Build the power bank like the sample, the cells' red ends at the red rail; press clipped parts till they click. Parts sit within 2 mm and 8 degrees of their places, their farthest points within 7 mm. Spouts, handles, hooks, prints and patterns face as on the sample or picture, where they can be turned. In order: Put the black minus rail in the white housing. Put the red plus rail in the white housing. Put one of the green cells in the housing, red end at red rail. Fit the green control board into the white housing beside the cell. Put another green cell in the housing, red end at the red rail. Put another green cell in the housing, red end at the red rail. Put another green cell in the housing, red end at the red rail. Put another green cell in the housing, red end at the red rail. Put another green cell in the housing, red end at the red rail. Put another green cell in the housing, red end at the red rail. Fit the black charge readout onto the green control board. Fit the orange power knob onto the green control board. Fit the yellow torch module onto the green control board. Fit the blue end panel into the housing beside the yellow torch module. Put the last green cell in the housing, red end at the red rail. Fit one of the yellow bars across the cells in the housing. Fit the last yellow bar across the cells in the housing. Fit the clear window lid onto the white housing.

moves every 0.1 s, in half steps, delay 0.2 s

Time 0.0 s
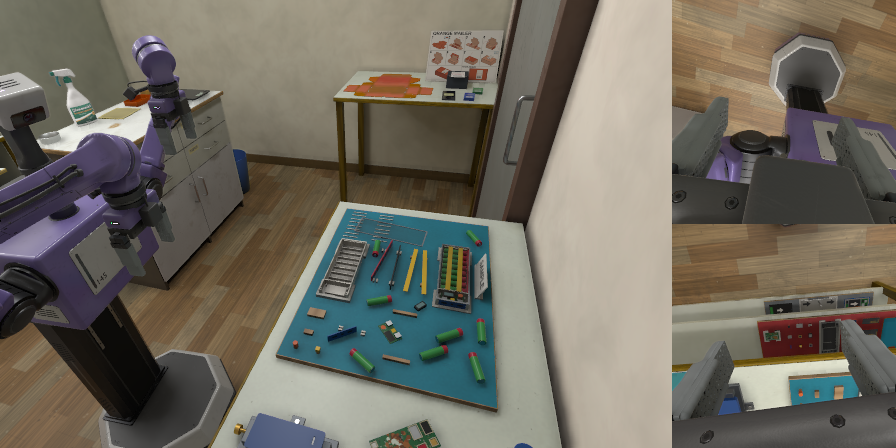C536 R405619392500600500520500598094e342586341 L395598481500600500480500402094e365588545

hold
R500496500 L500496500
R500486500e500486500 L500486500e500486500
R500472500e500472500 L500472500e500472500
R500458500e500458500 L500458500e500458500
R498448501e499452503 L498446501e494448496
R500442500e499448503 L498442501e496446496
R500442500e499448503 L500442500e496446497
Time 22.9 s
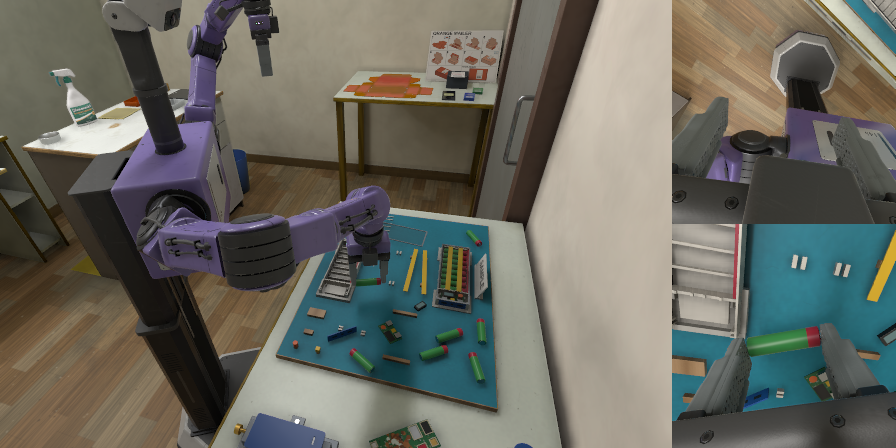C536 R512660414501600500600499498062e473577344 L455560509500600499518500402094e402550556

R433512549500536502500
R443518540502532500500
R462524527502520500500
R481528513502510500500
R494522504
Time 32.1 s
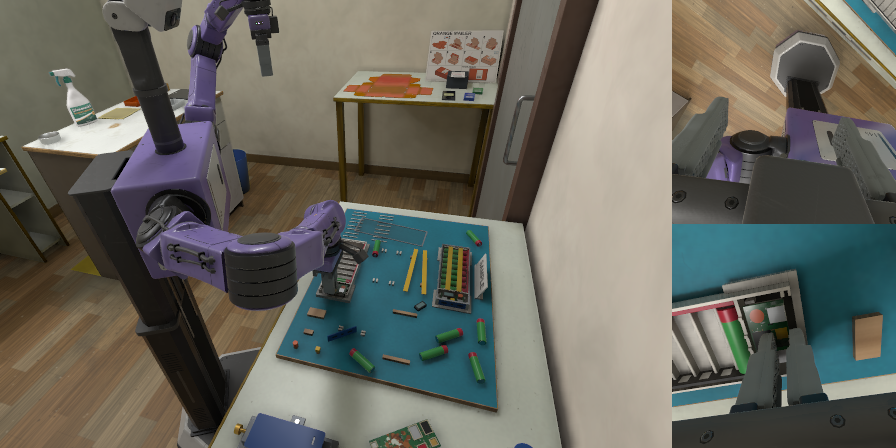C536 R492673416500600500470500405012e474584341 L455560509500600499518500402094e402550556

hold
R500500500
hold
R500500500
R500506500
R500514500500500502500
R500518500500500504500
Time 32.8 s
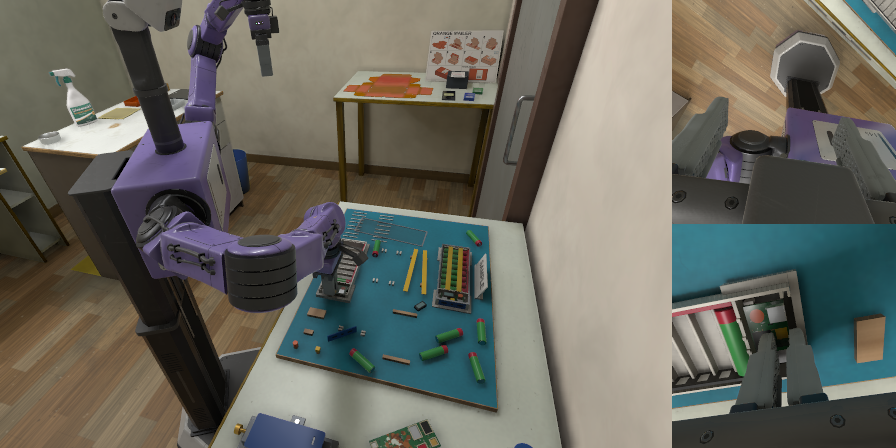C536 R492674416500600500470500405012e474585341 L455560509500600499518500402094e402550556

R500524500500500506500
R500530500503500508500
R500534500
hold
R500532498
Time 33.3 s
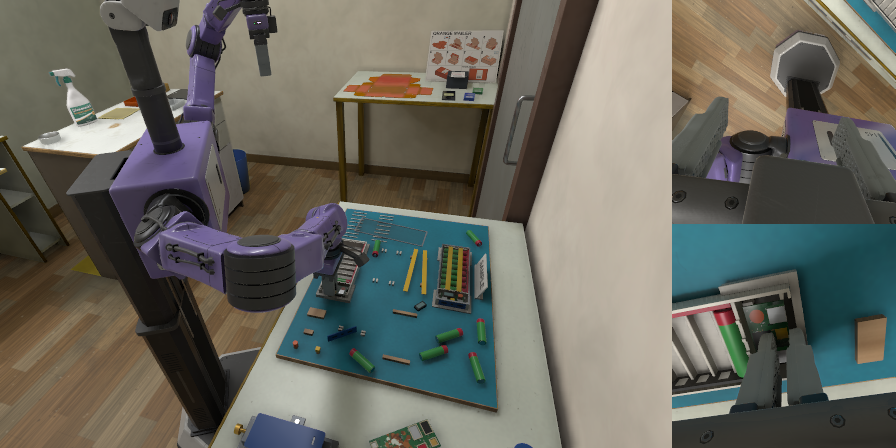C536 R491674416497600501470500405012e474585341 L454559508500600499518499402094e402550557

R500518498500500500500
R500504498498500496500
R500500500498500494500
hold
hold
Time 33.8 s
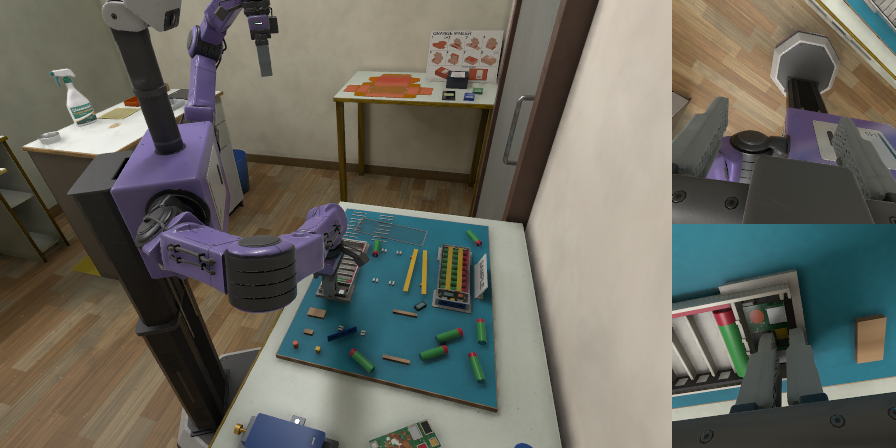C536 R491674416499600500470500405012e474585341 L455560509500600499518500402094e402550556

hold
hold
R500502500500500500510
R500502500500500500509
hold
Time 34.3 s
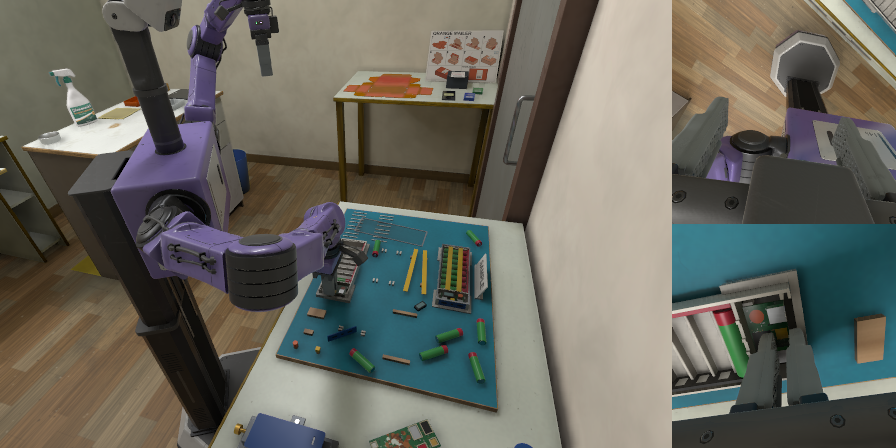C536 R491674416500600500470500405012e474585341 L455560509500600499518500402094e402550556

hold
R500496500
R500476498
R506452496500502500500
R526442478500514500500
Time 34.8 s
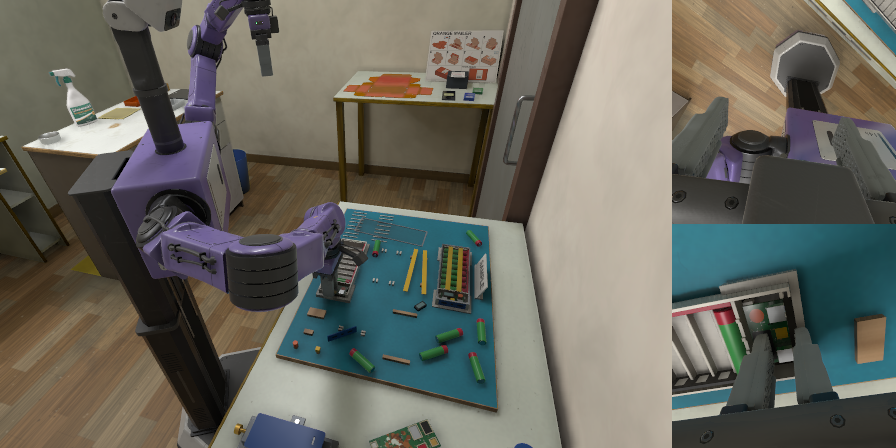C536 R491673416500600500470500405021e474584341 L455560509500600499518500402094e402550556

R549446458500526500500
R570466439500536500500
R579484430500540500500
R581498428500542500500
R583502430500542500500
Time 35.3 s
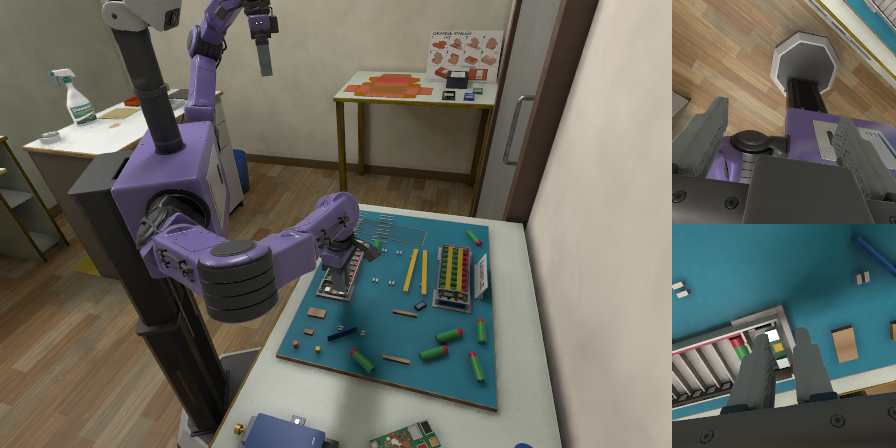C536 R501663408500600500454500411021e468583336 L455560509500600499518499402094e402550556

R581502430498540500500
R581502430498540500500
R581502430498542498500
R583504430500542498500
R583504430500542498500
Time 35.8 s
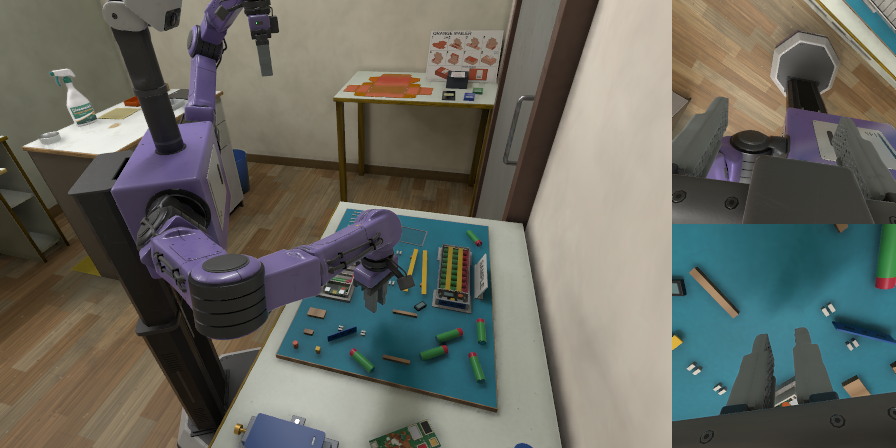C536 R520663391499600500428500431021e465586332 L455560509500600499518499402094e402550556

R581502430500542500500
R577502432498540500500
R574500436498536498500
R562502447498530498500
R551500458500526498500
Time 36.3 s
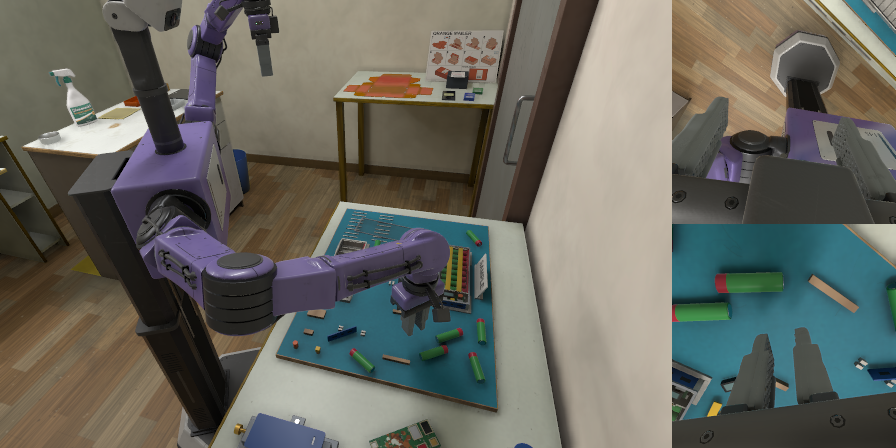C536 R540664374499600500408499461021e469587335 L455560509500600499518500402094e402550557

R530500476
hold
hold
hold
hold
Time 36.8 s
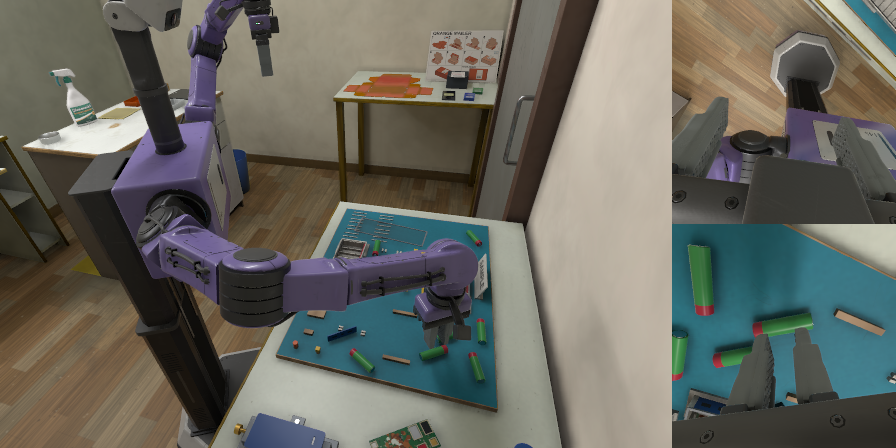C536 R547664368500600500404500472021e472588338 L455560509500600499518500402094e402550556

hold
R500510500500500500540
R500520500500500500540
R502530500500500500536
R502532502
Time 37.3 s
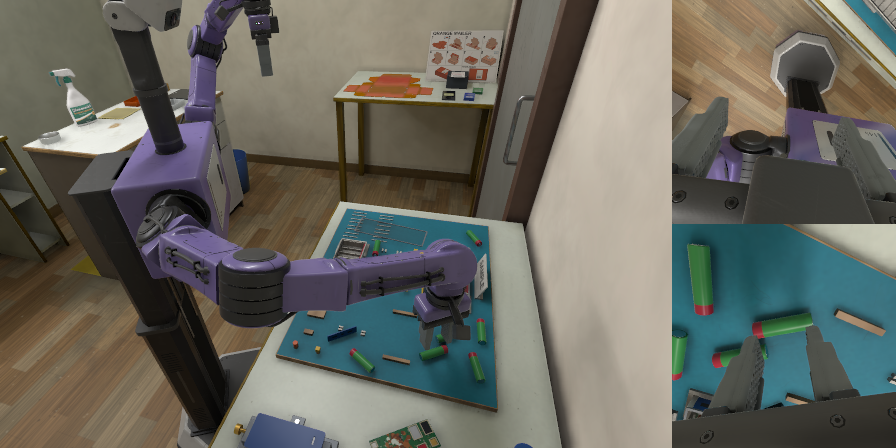C536 R547665368500600500404500472054e472588338 L455560509500600499518500402094e402550556

R502530502
R502526502
R500520500
R500514500498498500500
R500508500
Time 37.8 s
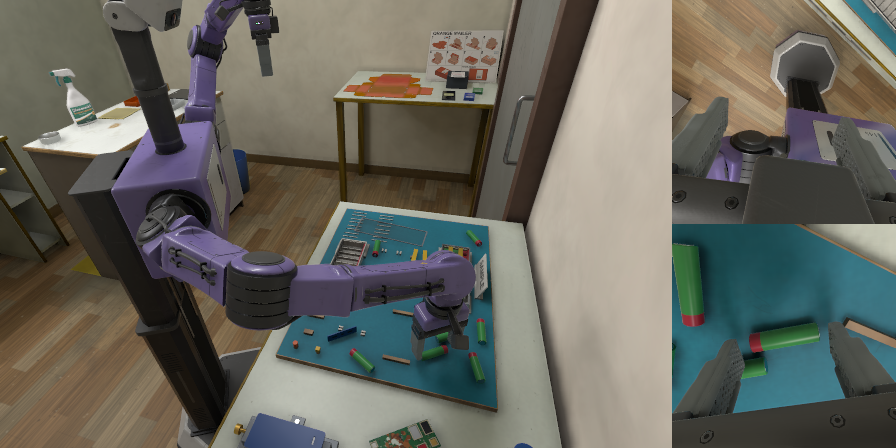C536 R547672368500600500404500472074e473590339 L455560509500600499518500402094e402550556

hold
hold
hold
R500500500500500500478
hold
hold
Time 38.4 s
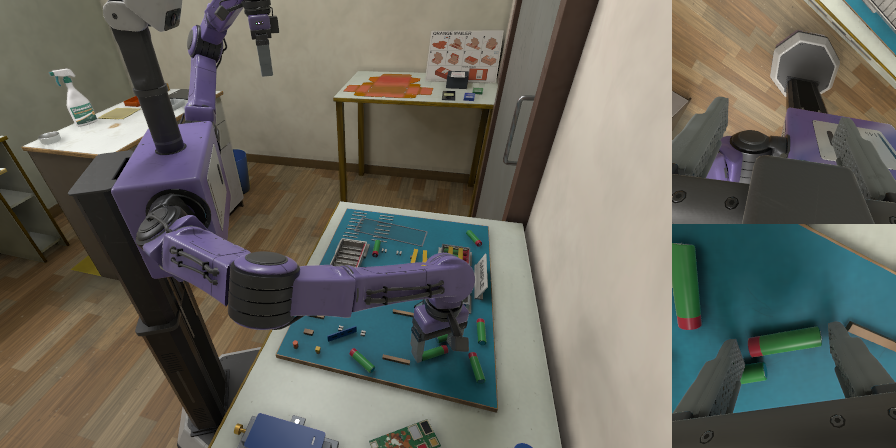C536 R548673368500600500404500471069e474591339 L455560509500600499518500402094e402550556

hold
R500486500
R498462500
R487442515502504500500
R467434541502512500500
R445444568500520500500
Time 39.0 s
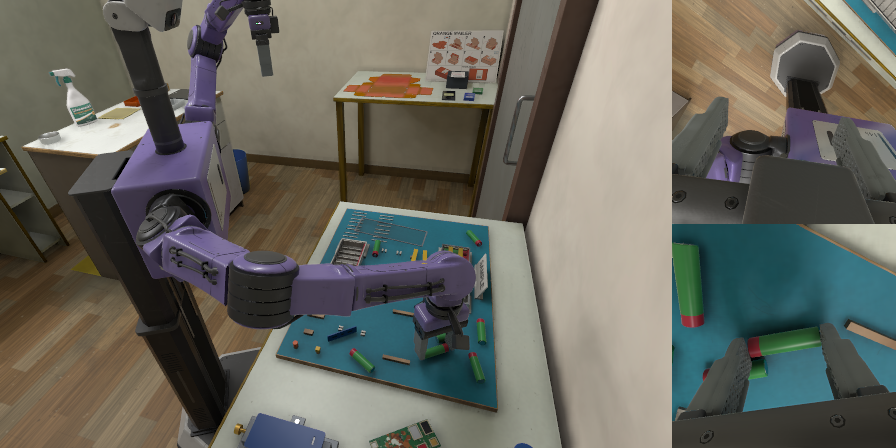C536 R548669368500600500404500471062e473589338 L455560509500600499518500402094e402550556

R430466587500524500500
R421488598500528502500
R419498602500528502500
R419502602500528502500
R419502602502528500500
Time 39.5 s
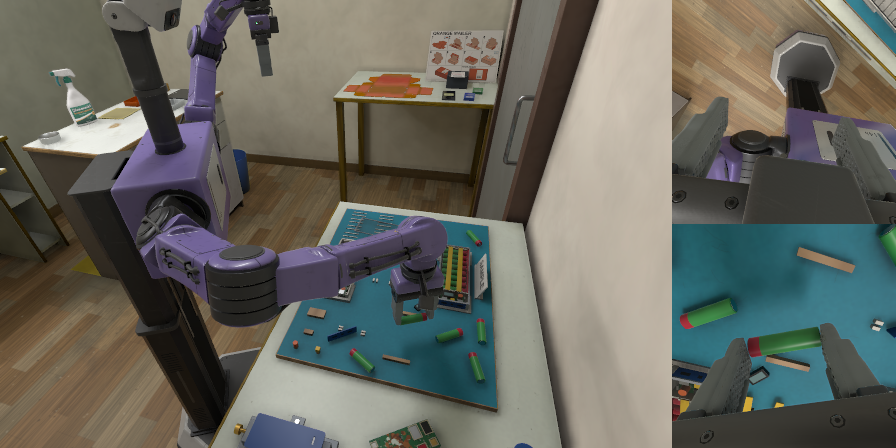C536 R535660383501600500401501485062e469585336 L455560509500600499518500402094e402550556

R417502602502530500500
R417500604502530500500
R417502602502528502500
R419502602502528502500
R423508596502526502500
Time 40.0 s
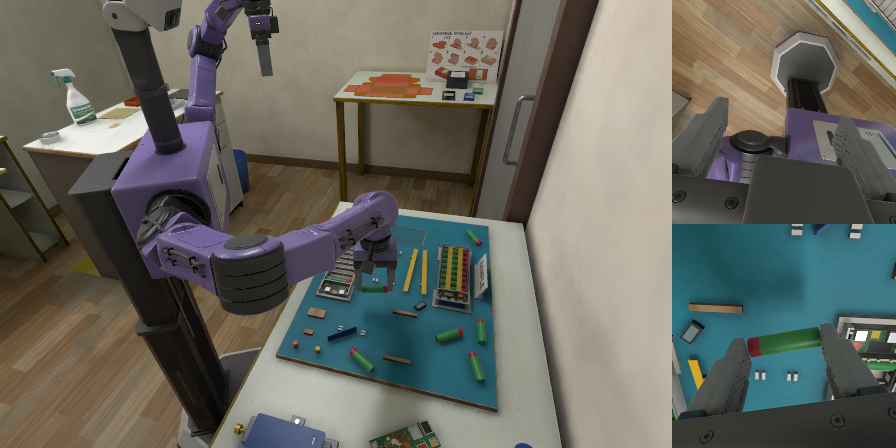C536 R517660407501600499400501509062e472583340 L455560509500600500518500402094e402550556

R432512587502524500500
R449522566502518500500
R469530540
R487530517500504502500
hold
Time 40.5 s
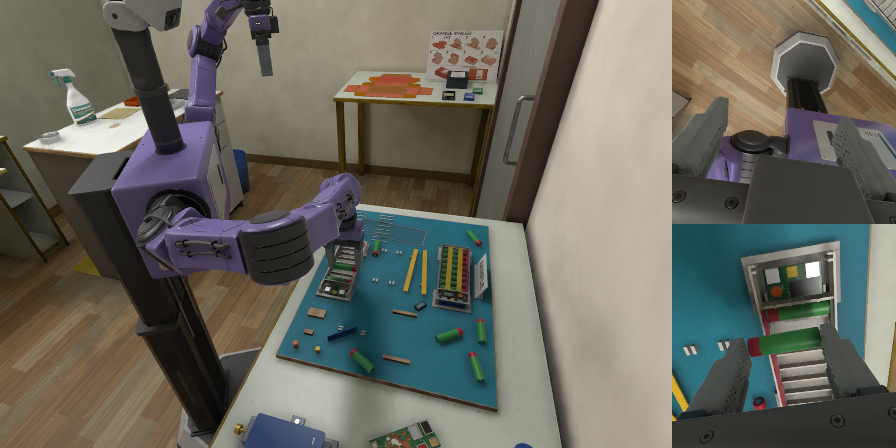C536 R500662427501600500404501528062e479581350 L455560509500600500518500402094e402550556

R500506500
hold
hold
R498508500
R498518500
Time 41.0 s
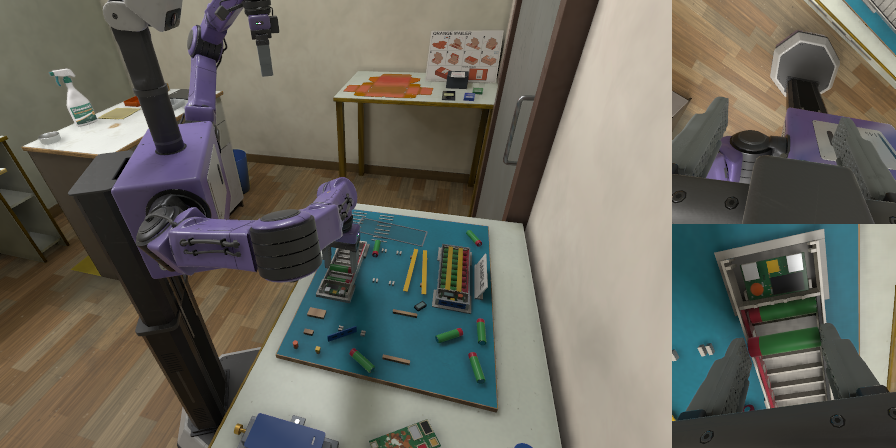C536 R499666429500600500405500530062e481583353 L455560509500600500518500402094e402550556

R498524500
R500522500
R500514500
hold
hold
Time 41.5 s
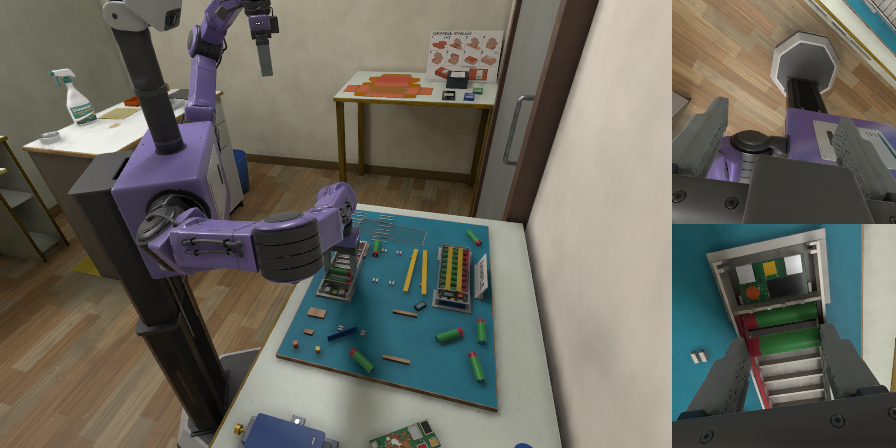C536 R499670429500600500405500530062e482584353 L455560509500600499518500402094e402550556

R500500500502500500500
R500500500
hold
R500500500500500500513
hold
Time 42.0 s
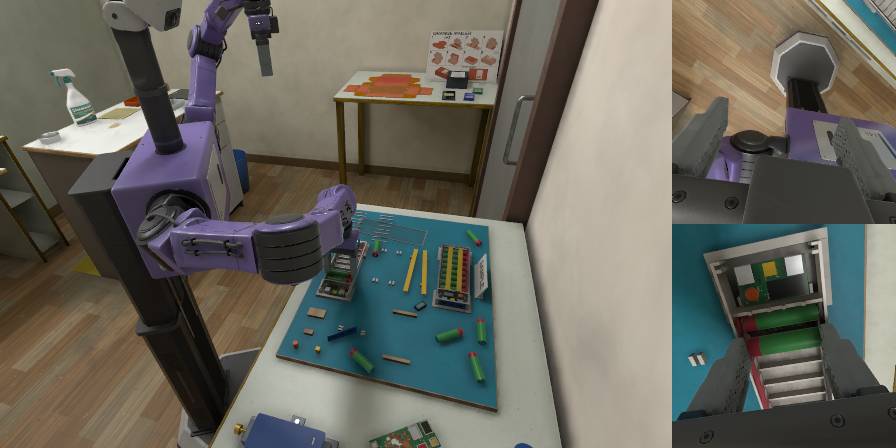C536 R499671430500600501405500530062e482585353 L455560509500600499518500402094e402550556

hold
hold
R500496498
R506476496500498500500
R515456487500496500500
R542454465500488500500
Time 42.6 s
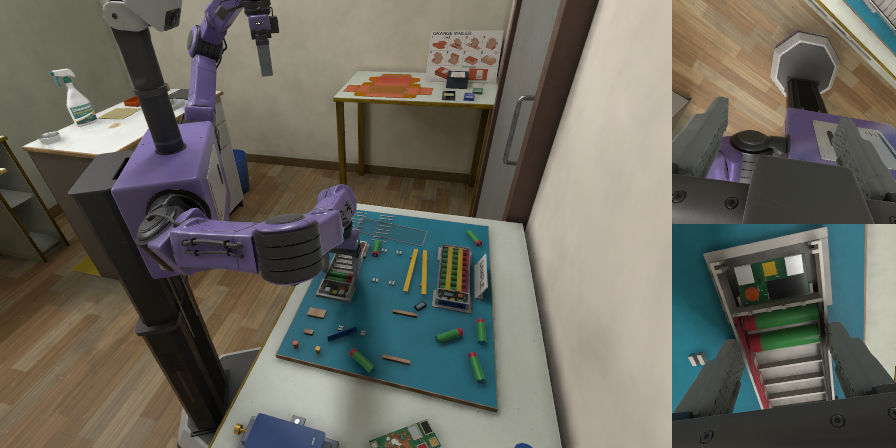C536 R499670429500600500405500530075e482584353 L455560509500600499518500402094e402550556

R570468441500480500500
R591486423498474500500
R598496417498472500500
R598500415498470500500
R598502417500470498500
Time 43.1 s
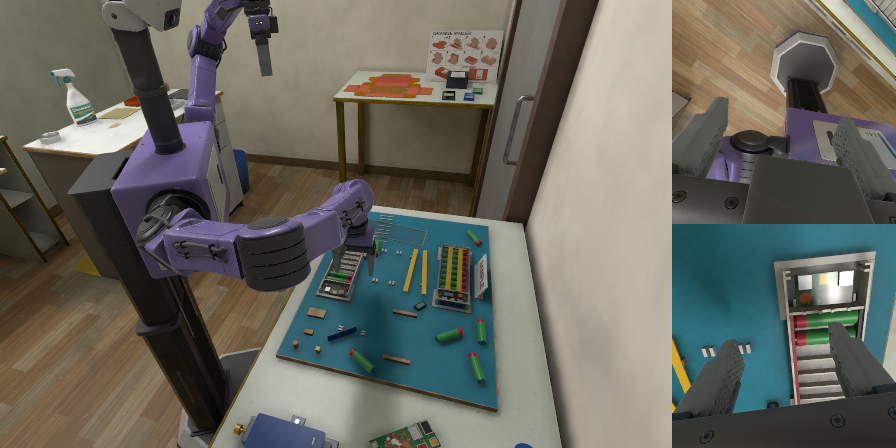C536 R512663418500600500401500517075e477583346 L455560509500600499518499402094e402550557

R598502417500470498500
R598502417500470498500
R598504415498470498500
R598504417498472498500
R596504421498472498500
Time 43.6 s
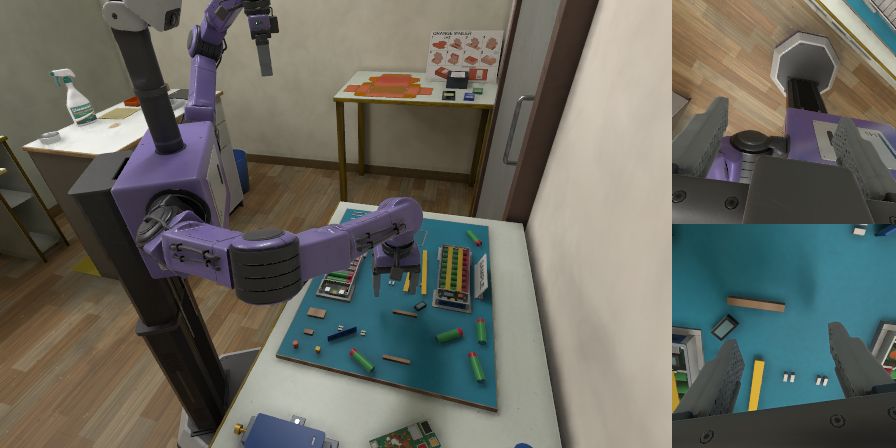C536 R535663399500600501400500493075e476585344 L455560509500600499518499402094e402550557

R591502425498474500500
R578502436498476498500
R560502449500482498500
R536502469500488498500
hold
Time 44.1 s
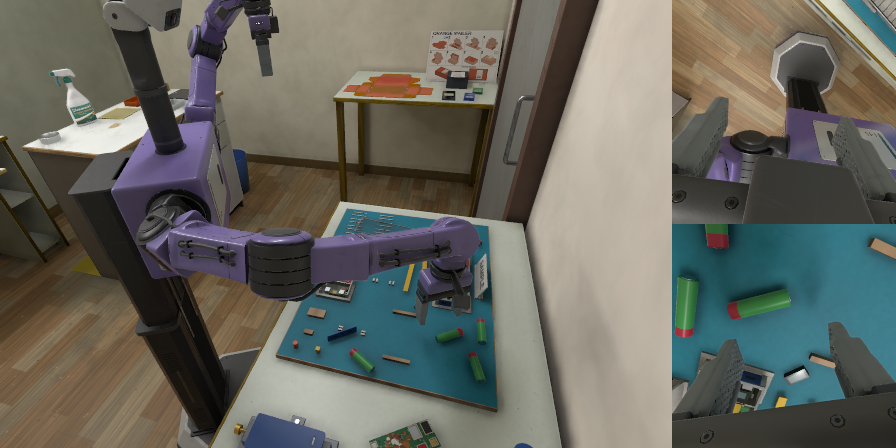C536 R554664383499600500404500474075e480587349 L455560509500600499518500402094e402550557

hold
hold
hold
hold
R502522500500502500500
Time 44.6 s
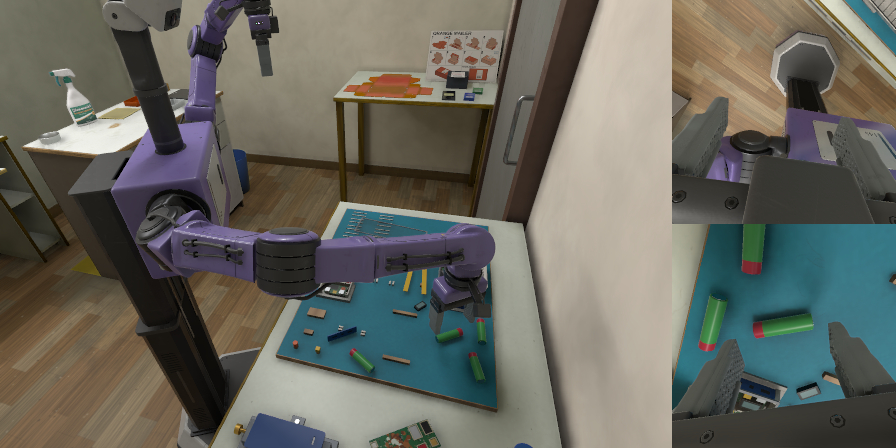C536 R558664379500600500405500468075e482588350 L455560509500600499518500402094e402550556

R502542502
R500550502
R500542502500502500500
R500526500
hold
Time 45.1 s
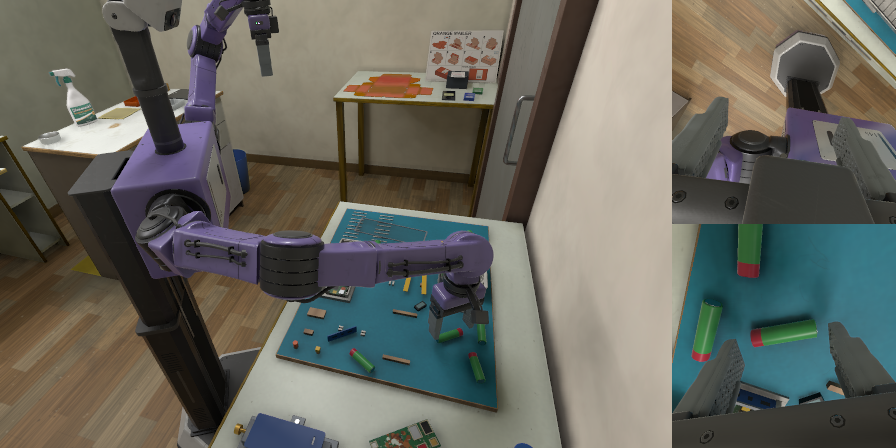C536 R558671379500600500405500469075e483592351 L455560509500600499518500402094e402550556

hold
hold
R500500500500500500478
hold
hold
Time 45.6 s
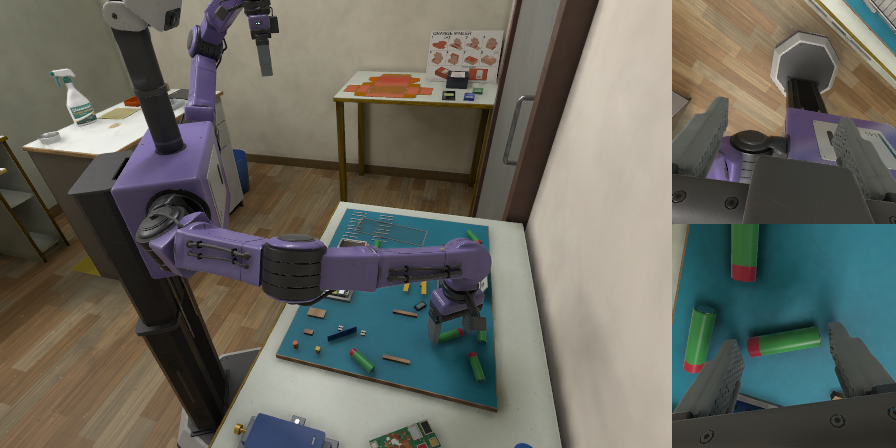C536 R558673379500600500405500470072e483593351 L455560509500600499518500402094e402550556

hold
R500488500
R500466500
R489446511500502500500
R470434528500508500500
R446442550500516500500
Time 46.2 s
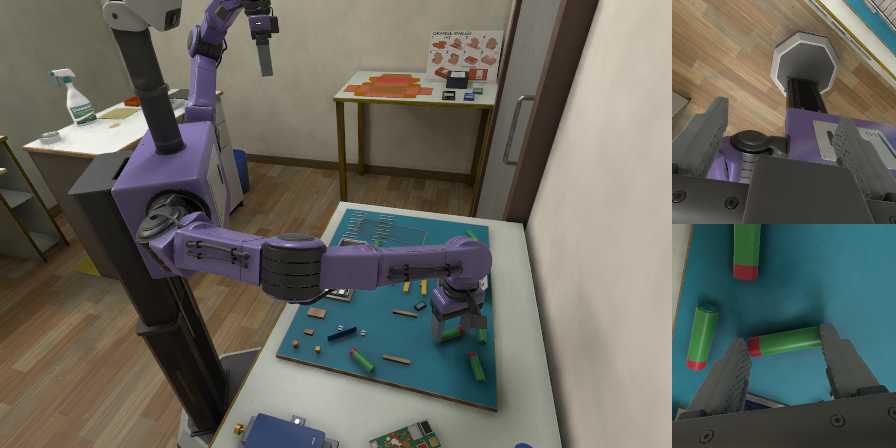C536 R559670379500600500405500470062e482590351 L455560509500600499518500402094e402550556

R429462567500522500500
R418484578500524502500
R414496581500526502500
R414502583500526502500
R412502583500526502500
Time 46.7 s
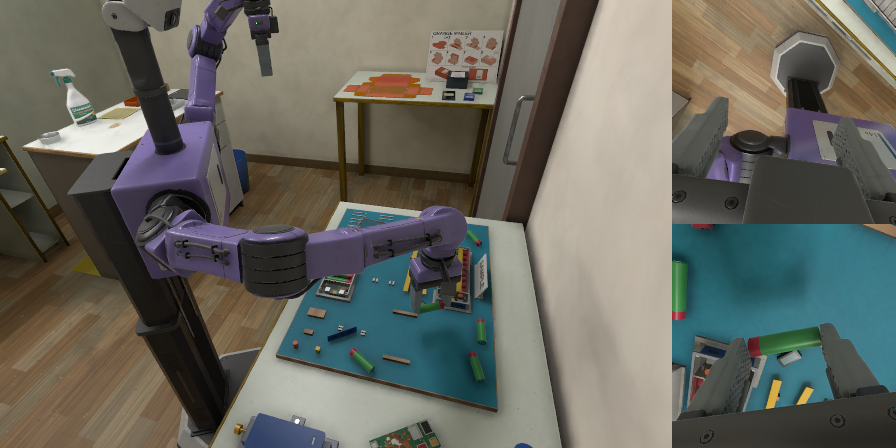C536 R544660392501600500401501484062e477584346 L455560509500600499518500402094e402550556

R412502583500526502500
R412500583502526500500
R412502583502526500500
R414502583502526500500
R414502583500526502500
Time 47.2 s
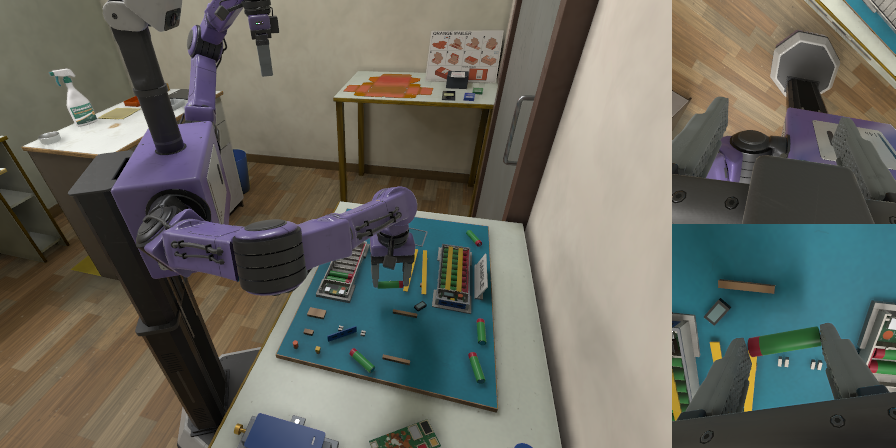C536 R524660411501600500400501505062e477581347 L455560509500600499518500402094e402550556

R416502582500526502500
R419508576500522502500
R431514567502520502500
R449522548502514502500
R472528526502508500500
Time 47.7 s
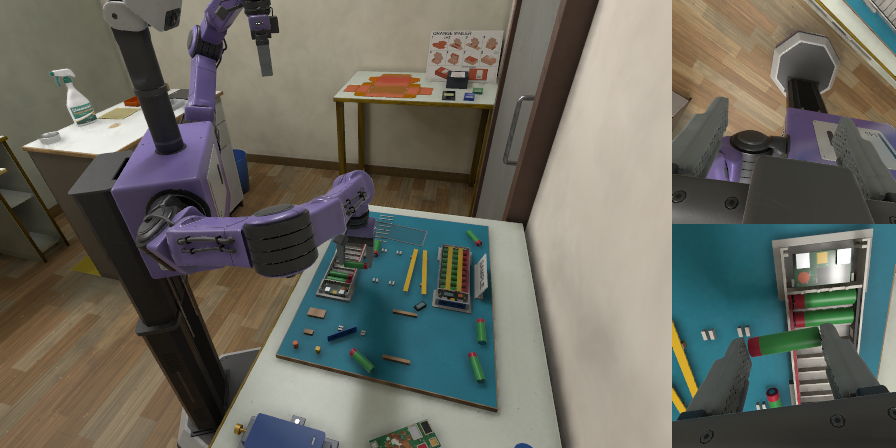C536 R505661430500600499403501525062e482580355 L455560509500600500518500402094e402550556

R489528509
hold
hold
hold
R500508500
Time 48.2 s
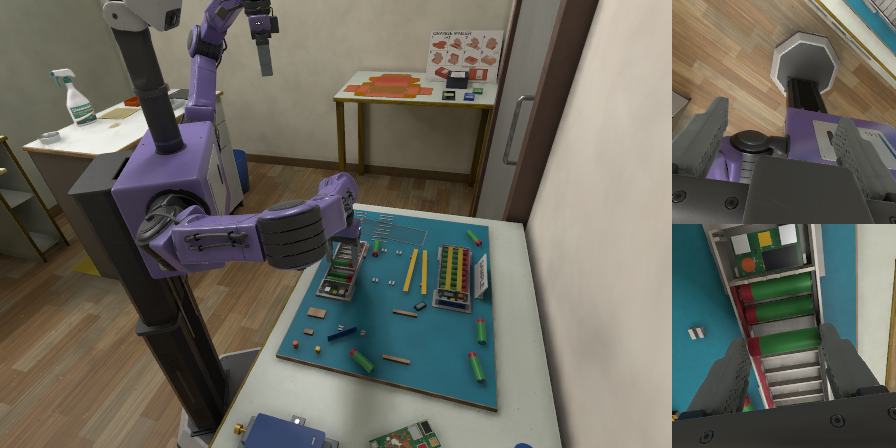C536 R500666435500600500405500530062e484582358 L455560509500600500518500402094e402550556

R502518500
R502524500
R502522500500502500500
R500514500
hold
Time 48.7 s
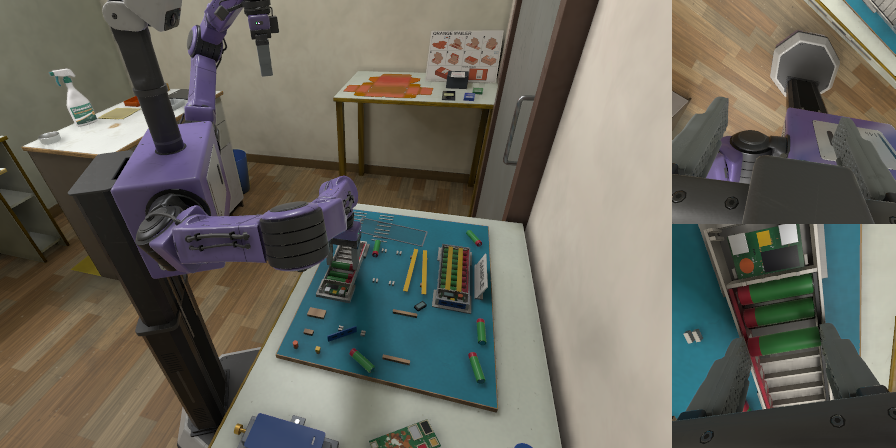C536 R500669435500600500404500530062e484583358 L455560509500600499518499402094e402550556

hold
hold
R500500500500500500513
hold
hold
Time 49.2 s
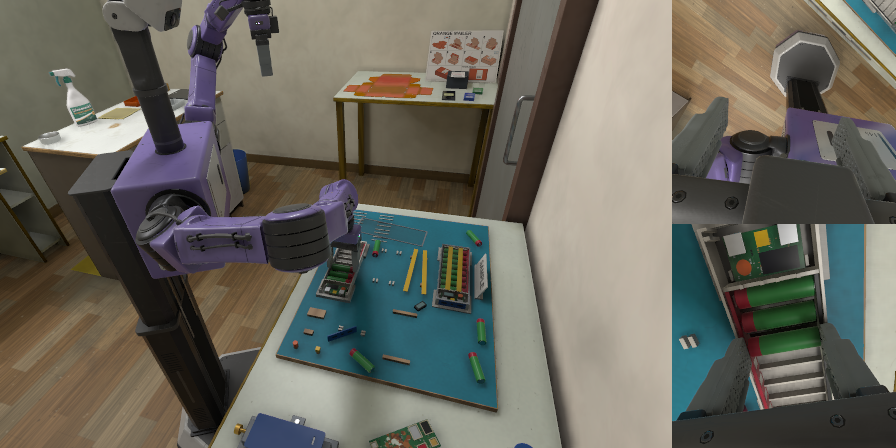C536 R500671435500600500405500531073e485584358 L455560509500600499518499402094e402550556

hold
R502486496500498500500
R507464491500494500500
R524452472500480500500
R548460444500460500500
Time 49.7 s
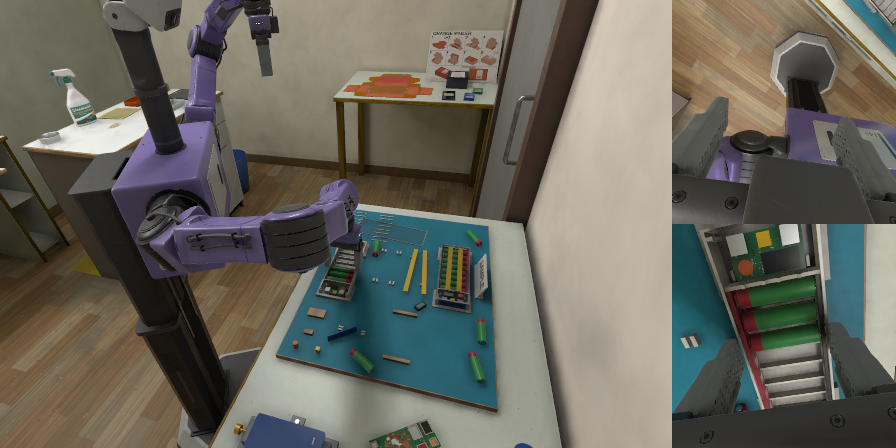C536 R501668434500600500404500529075e484583357 L455560509500600499518499402094e402550556

R568476421500444502500
R581490408500436500500
R585500406498434500500
R585504406498432500500
R585502405498432500500
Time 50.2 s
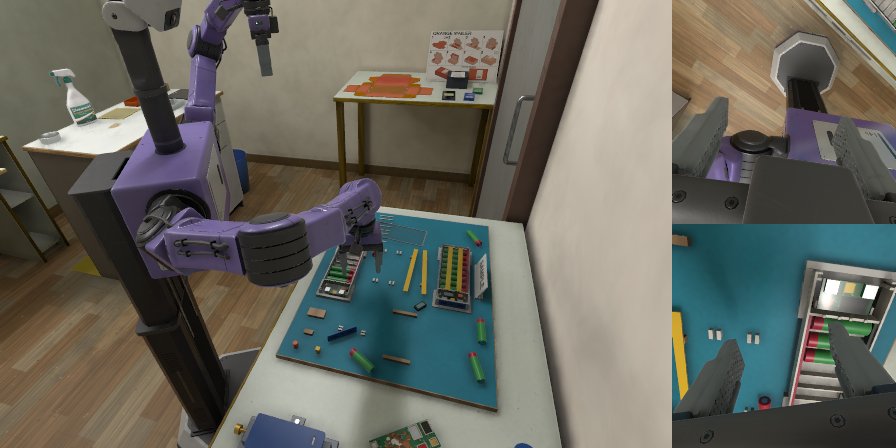C536 R514663419500600501400500493075e478581349 L455560509500600499518499402094e402550557

R585500405498432498500
R585502403500432498500
R583502404500432500500
R583502404498432500500
R585502406498432498500
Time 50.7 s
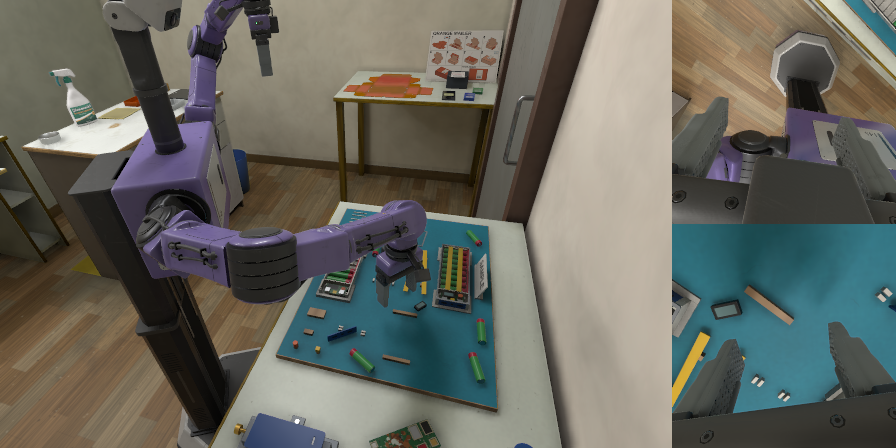C536 R533663397500600501418500443075e475583343 L455560509500600499518499402094e402550557

R585502407498432498500
R585502405500432498500
R583502408500434498500
R582502410500436498500
R572502420498442500500
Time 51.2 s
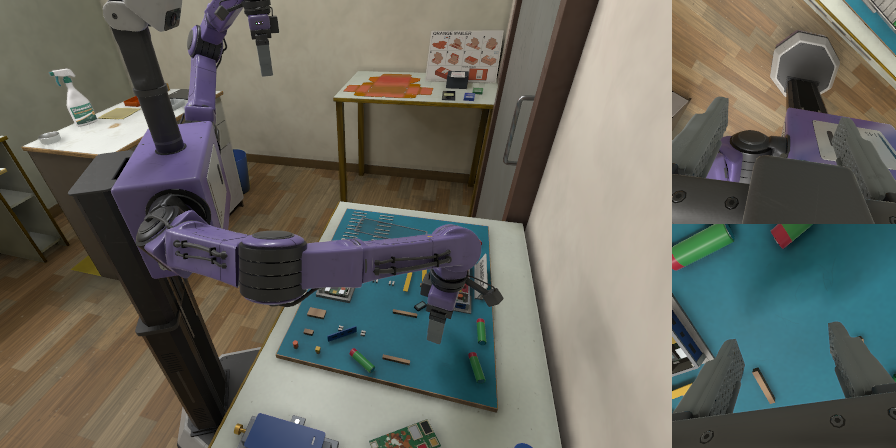C536 R555663373499600501464500407075e478587346 L455560509500600499518499402094e402550557

R561502433498450500500
R543502457498464498500
R522500478
R508500493500494498500
hold
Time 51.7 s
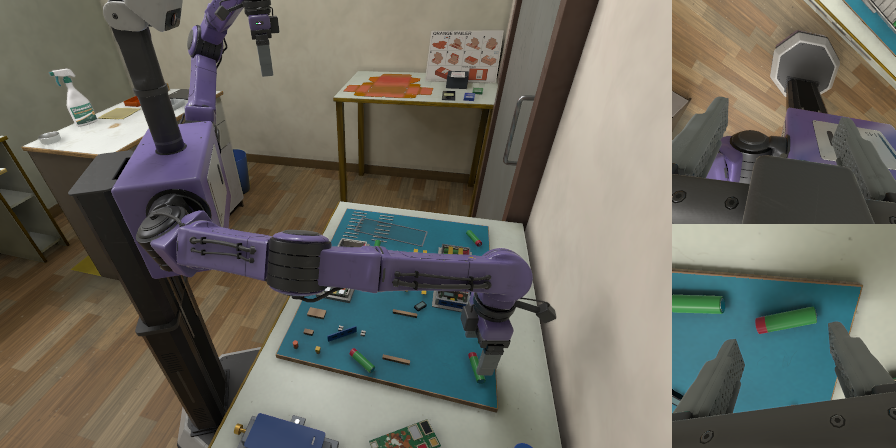C536 R567664359499600500498500400075e485593355 L455560509500600499518500402094e402550557

hold
R500500502
hold
R500504502
R500522500
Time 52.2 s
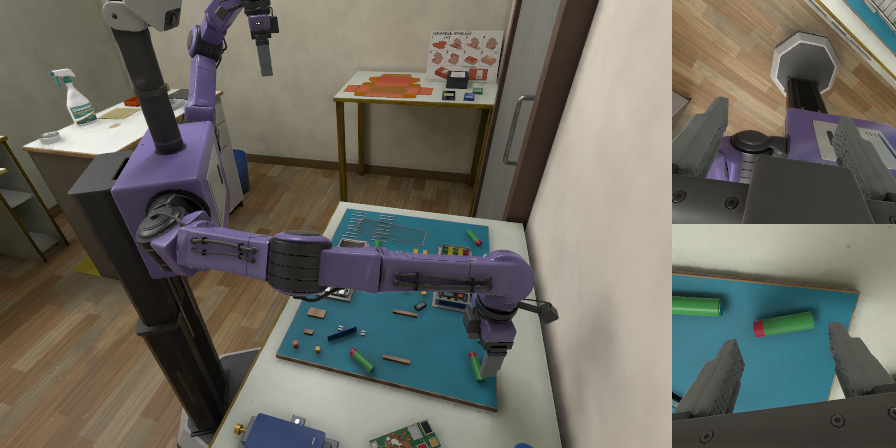C536 R567664359500600500499500400075e485593355 L455560509500600499518500402094e402550556

R500540500
R500548500
R502542500
R500526500
hold
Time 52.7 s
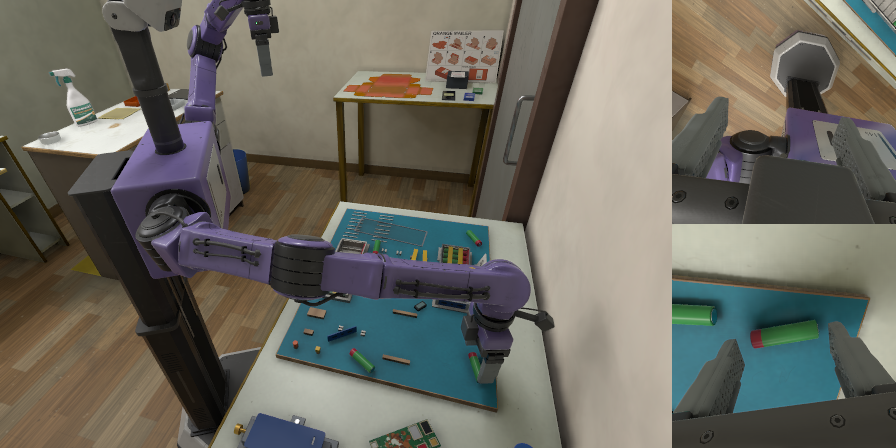C536 R567672359500600500499500400075e486597356 L455560509500600499518500402094e402550556

hold
hold
hold
R502500500500500500478
hold
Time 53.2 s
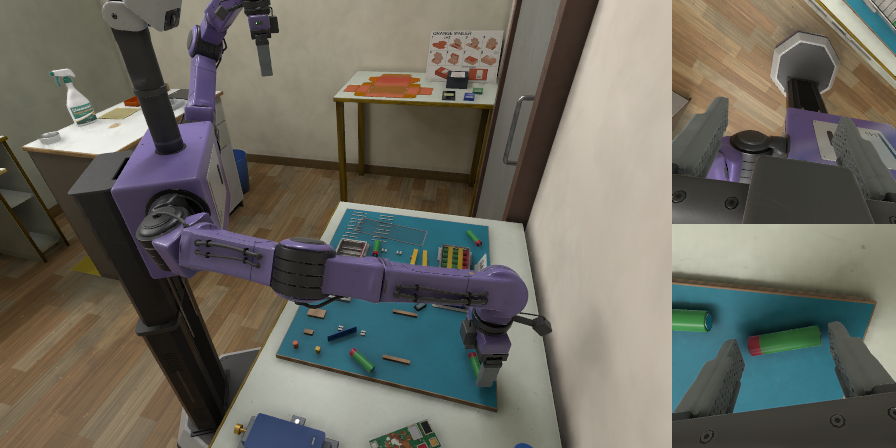C536 R567673359500600500499500400075e486598356 L455560509500600499518500402094e402550556

hold
hold
R498496500
R498474502
R494450506500504500500
R480440526500516500500
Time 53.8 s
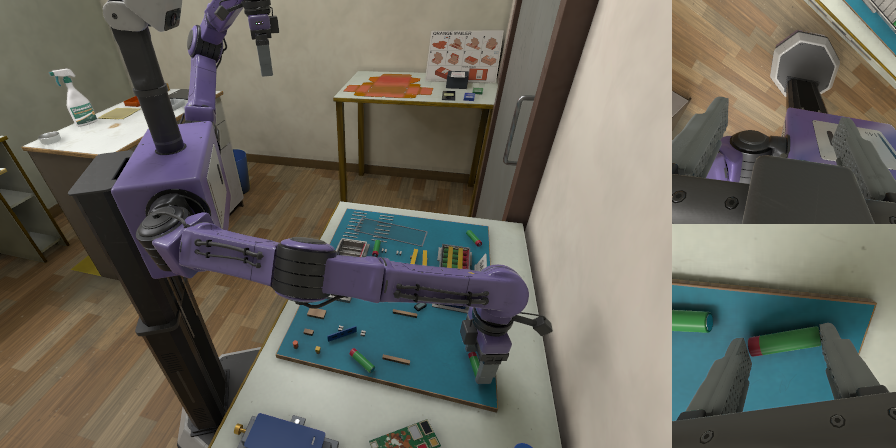C536 R568672359500600500498500400053e486598356 L455560509500600499518500402094e402550556

R478456528500518500500
R483478519
hold
hold
R510504495500494500522
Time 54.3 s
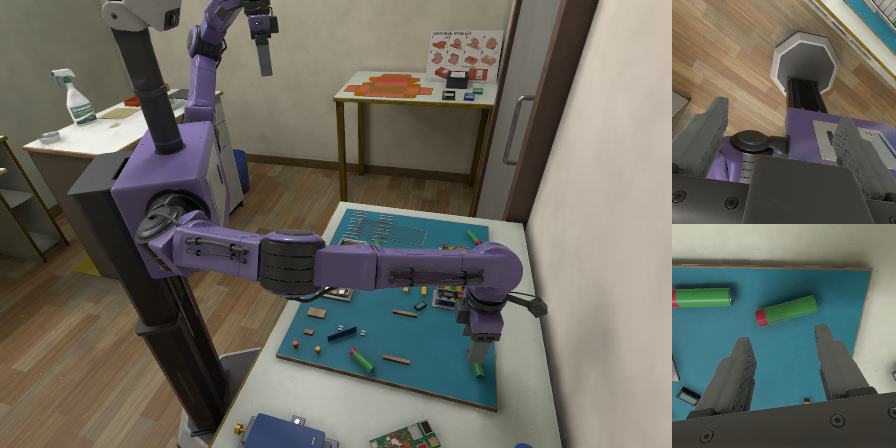C536 R564663363500600500490500400053e483590352 L455560509500600499518499402094e402550556

R516506493500488500500
R518506493500486500500
R516506495500488500500
R510504495500492500500
R506502498
